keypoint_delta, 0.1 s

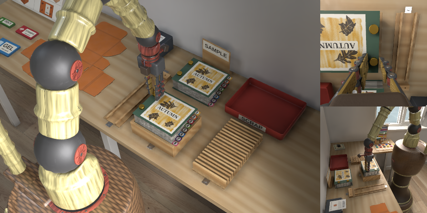R -109 1153 1102, 0 100 0, -81 0 59, 30. Base. Camera 2075, -6 75 66, 100 8 0

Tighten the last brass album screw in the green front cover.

R500500500485499511514500490 B500500500
